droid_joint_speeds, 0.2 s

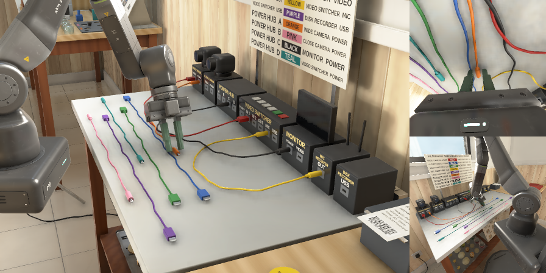R joints -32 44 115 -50 35 142, 455 80 19, 19 -41 -89, 91 42 0, 21. Torso joints 430. Camera 549 -1052 534, -1 92 -40, 100 1 0

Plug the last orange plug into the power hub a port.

[0.00, 0.00, 0.00, 0.00, 0.00, 0.00, 1.00, 0.000]
